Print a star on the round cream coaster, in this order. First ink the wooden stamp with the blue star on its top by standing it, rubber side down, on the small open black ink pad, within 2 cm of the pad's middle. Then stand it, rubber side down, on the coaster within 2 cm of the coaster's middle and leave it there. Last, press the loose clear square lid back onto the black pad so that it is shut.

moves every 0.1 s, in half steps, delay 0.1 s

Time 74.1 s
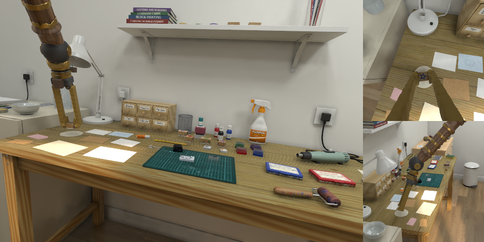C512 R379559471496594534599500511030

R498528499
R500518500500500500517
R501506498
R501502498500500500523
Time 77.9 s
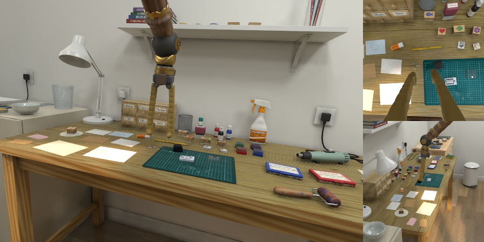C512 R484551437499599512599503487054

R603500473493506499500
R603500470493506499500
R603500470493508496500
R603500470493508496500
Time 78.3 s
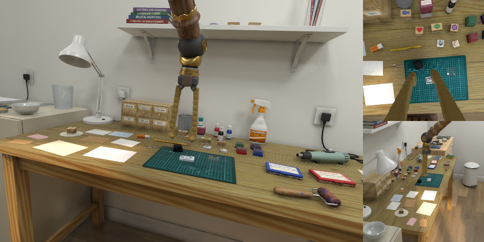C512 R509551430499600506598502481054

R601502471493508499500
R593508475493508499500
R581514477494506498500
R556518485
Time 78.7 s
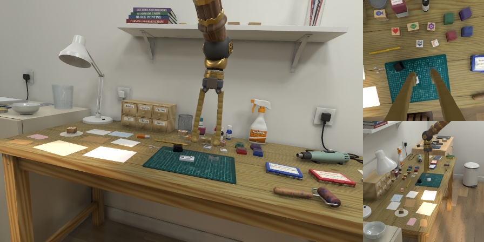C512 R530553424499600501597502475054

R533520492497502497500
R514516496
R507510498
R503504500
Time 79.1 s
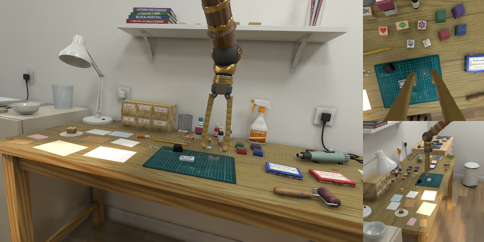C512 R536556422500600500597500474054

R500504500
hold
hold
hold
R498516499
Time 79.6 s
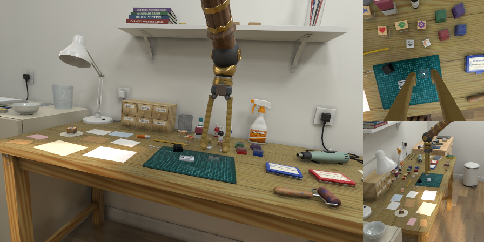C512 R536557422500600500597500474054

R500532497
R500540497
R501536498500500500492
R500526500
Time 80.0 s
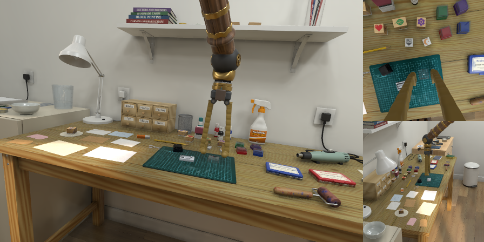C512 R536562422500600500597500474054

R500514500
R500506500
hold
hold
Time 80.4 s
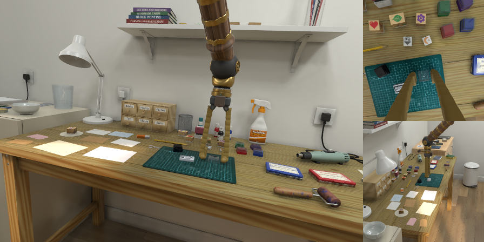C512 R536567422500600500597500474052

R500498500500500500484
hold
hold
hold
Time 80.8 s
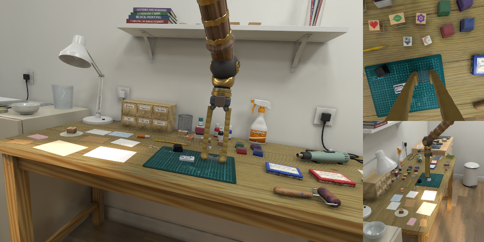C512 R536567422500600500597500474040

hold
hold
hold
hold
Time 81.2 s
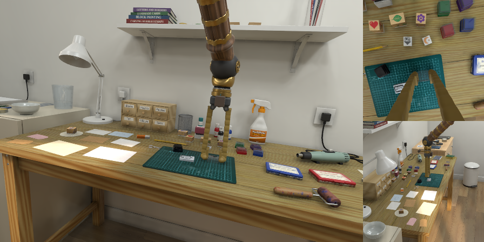C512 R536567422500600500597500474039

R500484500
R499466502
R491444508500498500500
R479434519500496500500
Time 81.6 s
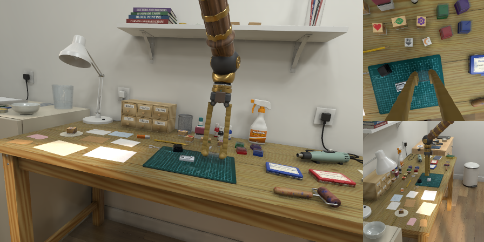C512 R536562422500600500597500474039

R455450537500488500500
R435476554500480500500
R424494564500476500500
R423498565500478503500
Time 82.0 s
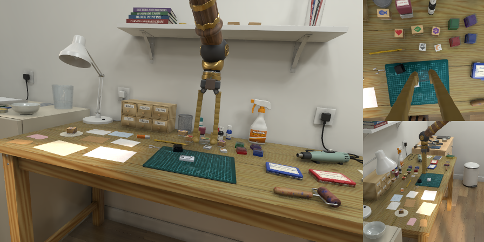C512 R525553431501600500599499484039

R423500565500478503500
R424500564502478501500
R432504555502478501500
R445504545502482501500
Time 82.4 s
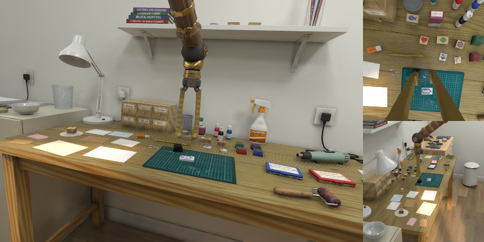C512 R509553445501600499600499501039

R464510530502490501500
R479512519502496501500
R492512509
R499508502502500501500
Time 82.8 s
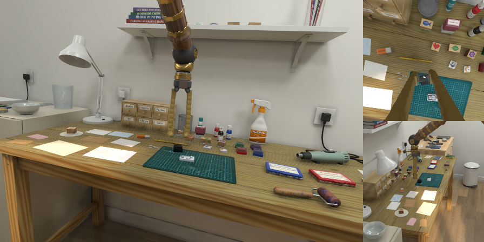C512 R502555451500600499600500508039

R500506500
R500504500
hold
hold
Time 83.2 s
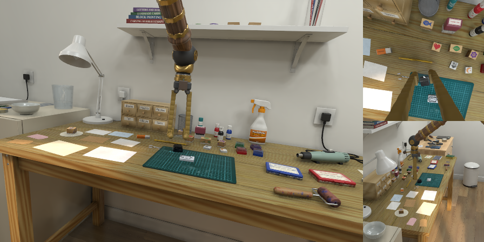C512 R502557451500600500600500508039

hold
R502502486496500505500
R504504471491500508500
R506508460487500510500
R507512458485500511500
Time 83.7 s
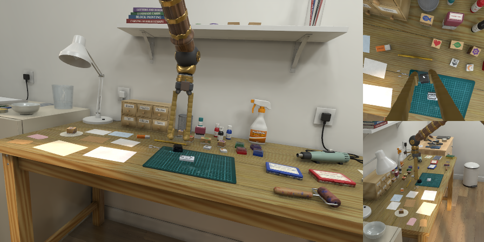C512 R502557447496600496600504508039

R504518471489500509500
R500520487
R501516496
R501510498
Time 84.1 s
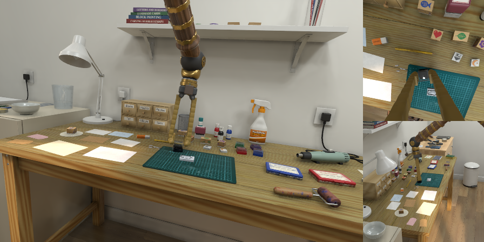C512 R503561442491599490599510507039

R498504496
R497502495501500498500
R495502496507500492500
R497504497512500489500
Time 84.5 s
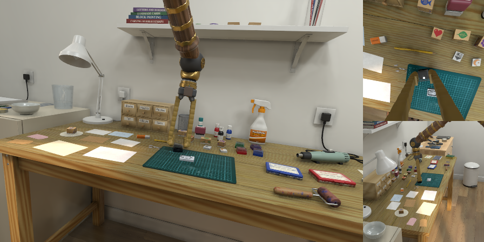C512 R503563441492599491599508507039

R497506497513500488500
R498506499512500489500
R500506500
R500504500
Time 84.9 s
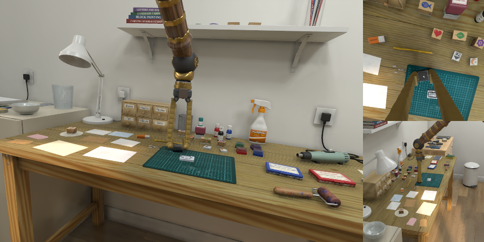C512 R502564441500600499600500508039

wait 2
R500508500
R500512500
R500516500
R500520500
R500524500
R498528499
hold
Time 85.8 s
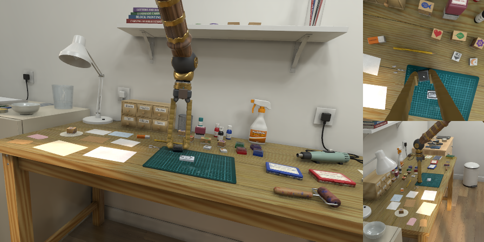C512 R503564441500600500600500508039

R498526499
R498516499
R498506499
R498498499
R498490499
R498486499
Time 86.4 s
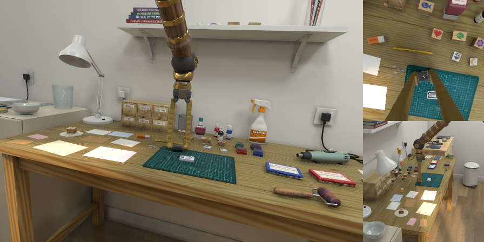C512 R502564441500600500600500508039

R500488500
R500494500
hold
R500498500
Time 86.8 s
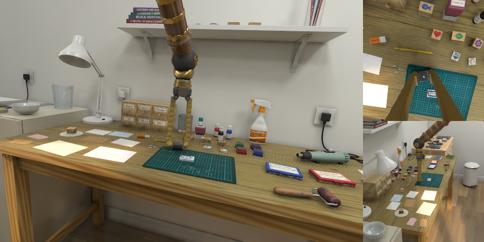C512 R502562441500600499600500508039

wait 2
R500504500
R500508500
R500508500
R500504500501500498513
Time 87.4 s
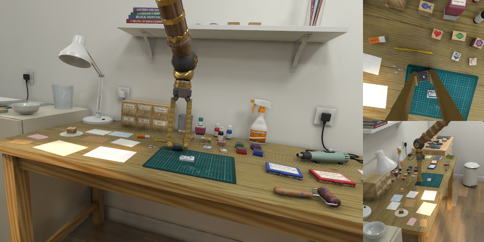C512 R502563441500600499600500508039

R500502500
hold
hold
hold
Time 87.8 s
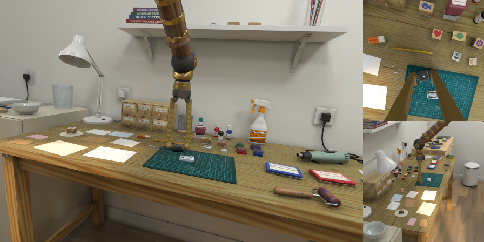C512 R502564441501600500600499508051

hold
R500496500499500502528
R500482500
R500462497
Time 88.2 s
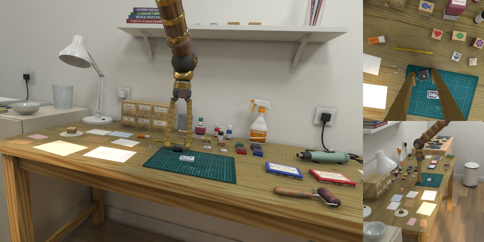C512 R502563441500600499600500508060

R498432493
R495410485
R492404472
R490412460500500500500
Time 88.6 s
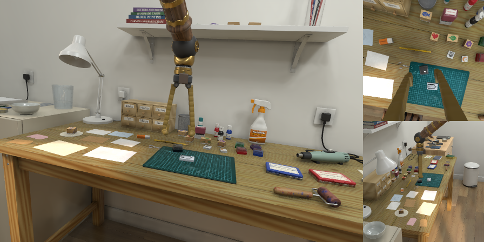C512 R502551439500600500600500508080

R490432462
R491454471
R495480485
R500494494
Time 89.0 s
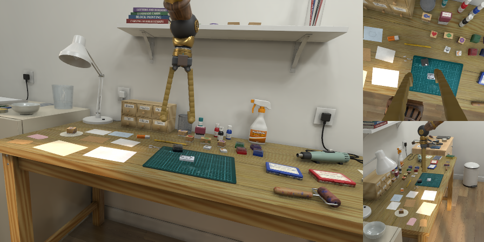C512 R500535431501600500600499508080

hold
hold
hold
hold
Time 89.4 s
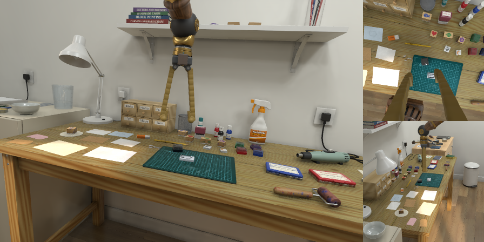C512 R500535431500600500600500508080

hold
R500498500
hold
hold
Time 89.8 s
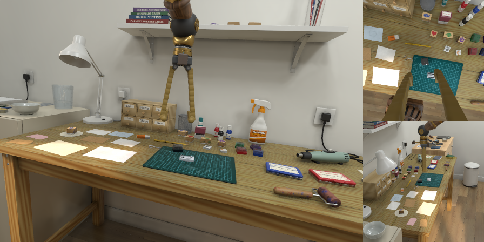C512 R500535431500600500600500508080

hold
hold
hold
hold
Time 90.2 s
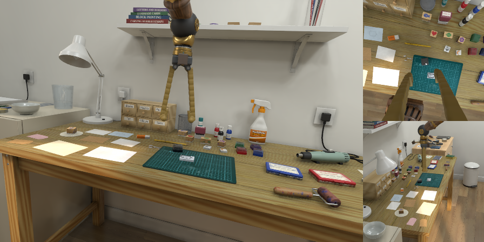C512 R500535431500600500600500508080

done
